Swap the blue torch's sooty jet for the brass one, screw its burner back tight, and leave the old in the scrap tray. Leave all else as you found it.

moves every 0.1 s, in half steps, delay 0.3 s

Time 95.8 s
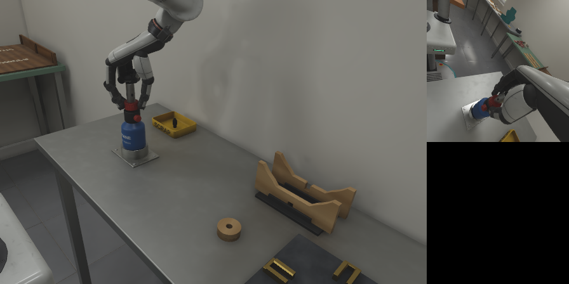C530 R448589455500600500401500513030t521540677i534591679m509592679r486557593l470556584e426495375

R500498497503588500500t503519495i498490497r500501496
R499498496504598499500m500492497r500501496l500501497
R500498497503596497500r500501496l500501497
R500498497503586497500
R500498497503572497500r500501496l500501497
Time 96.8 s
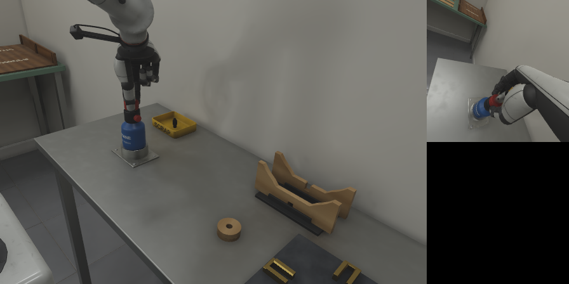C530 R448589455499600499490501600028t521541676i534591678m509591677r486558581l469559573e406483346

R501498499501534499500
R501498499499534499500
R500498497499532499500
R501498499501534499500
R501498499501534499500
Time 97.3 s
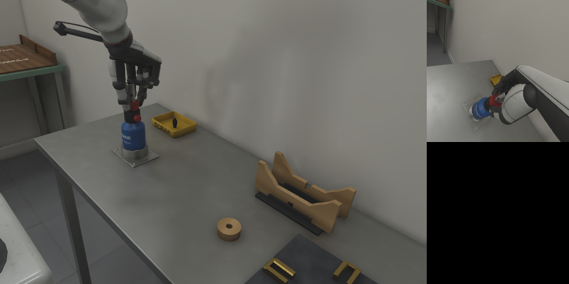C530 R448589455500600500526500597028t521542676i534591678m509591677r486560580l469560573e401482339

R501498499500534500500
R501498499499534499500
R501498499499534499500
R501498499500536500500
R501498499501544499500
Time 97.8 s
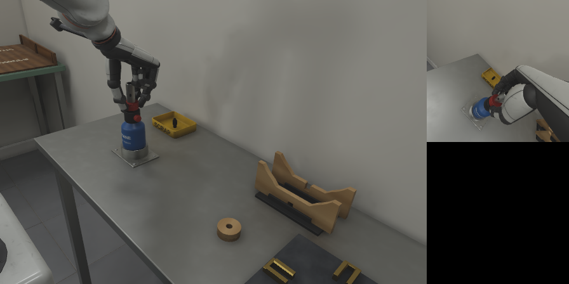C530 R448589455499600500555500584028t521542676i534591678m509591677r486560580l469560573e400482337

R501498499500554497500
R503498497499560499500
R504498499499570499500
R504498499499586499500
R501498499499596499500
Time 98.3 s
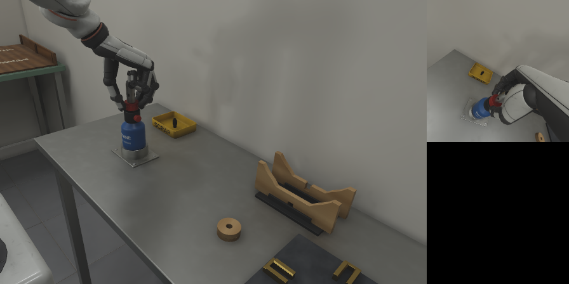C530 R448589455500600501584500554028t521541676i534591678m509591677r486560580l469560573e400482340

R501498499500598500500
R503498497499602501500
R503498497499602501500
R503498497499604501500
R503498497497600503500
